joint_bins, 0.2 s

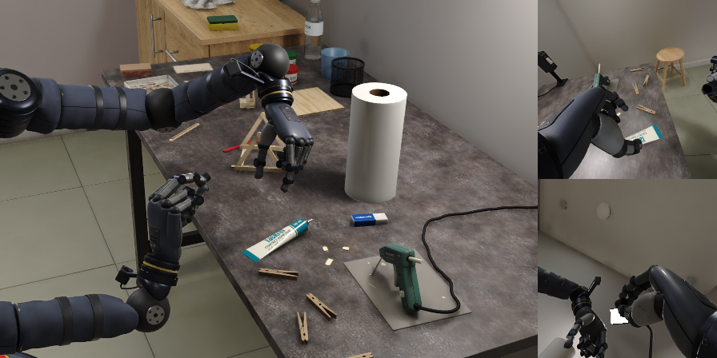R joints 64 -10 -88 50 -133 -72 -171, 500 267 170, 17 93 34, -32 -28 91, 5, tips 15 35 124, 23 58 126, 6 52 125, -10 43 56, -22 42 51. L joints 51 63 -17 83 93 -85 0, 555 410 137, -4 -39 -92, -96 27 -8, 37, tips 15 -11 124, 15 -83 125, 6 -44 75, -10 -40 66, -21 -39 60. Torso joints 466. Camera 1206 -573 789, -49 73 -49, 83 56 2

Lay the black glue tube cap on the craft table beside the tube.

128 128 128 128 128 128 128 0 128 128 128 128 128 128 128 128 128 128 128 128 128 128 128 115 124 147 122 164 128 139 58 128 123 128 128 134 128 128 128 128 128 128 128 128 128 128 128
